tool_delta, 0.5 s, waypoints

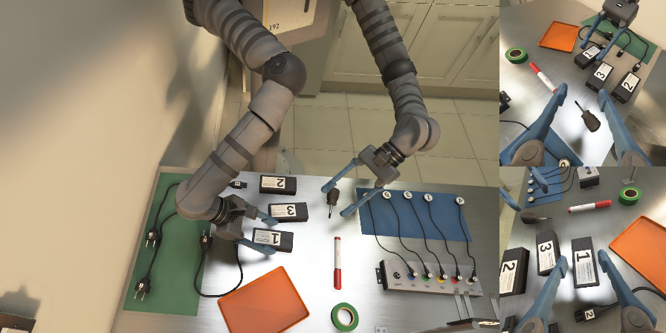R 50 776 281, 70 71 -8, -12 0 -99, 64. L 229 726 363, -66 65 -38, -50 -1 86, 64. Camera 814, 0 84 54, 100 0 0

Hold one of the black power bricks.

R489500518499501501453 L500500500
